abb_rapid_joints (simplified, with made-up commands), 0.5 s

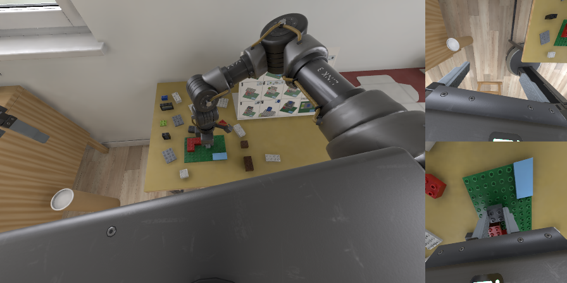R joints 88 5 -113 107 -68 -8 109, 416 -55 33, 0 -1 -100, -99 14 0, 31. L joints 147 59 -130 128 -83 29 132, 383 406 321, 0 0 -100, -33 -94 0, 110. Torso joints 749. Camera 113 -13 625, 45 -10 -89, -21 -98 0
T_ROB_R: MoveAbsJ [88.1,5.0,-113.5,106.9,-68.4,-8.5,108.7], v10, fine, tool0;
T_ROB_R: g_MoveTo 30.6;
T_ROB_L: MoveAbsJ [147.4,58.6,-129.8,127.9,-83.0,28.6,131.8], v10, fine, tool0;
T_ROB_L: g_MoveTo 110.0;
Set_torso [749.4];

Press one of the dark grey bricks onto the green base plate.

T_ROB_R: MoveAbsJ [87.9,4.9,-114.4,106.5,-67.4,-8.8,108.2], v10, fine, tool0;
T_ROB_R: g_MoveTo 15.9;
T_ROB_L: MoveAbsJ [147.4,58.5,-129.8,127.8,-83.0,28.6,131.8], v10, fine, tool0;
